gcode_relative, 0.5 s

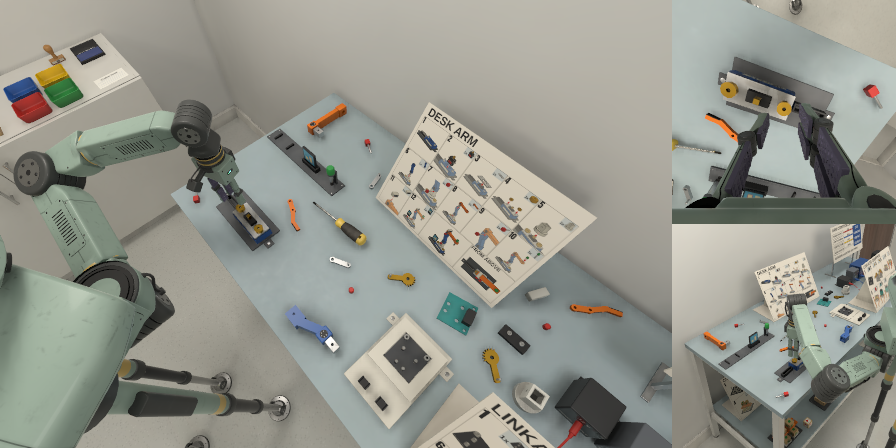R 568 -44 110, 0 0 -100, 23 97 0, 37. Base. Camera 177 -476 795, 47 18 -86, 27 -96 -5

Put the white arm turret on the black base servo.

G91 G1 X0.1 Y0.0 Z0.7
M100 (base) -11.4 -5.5 0.0
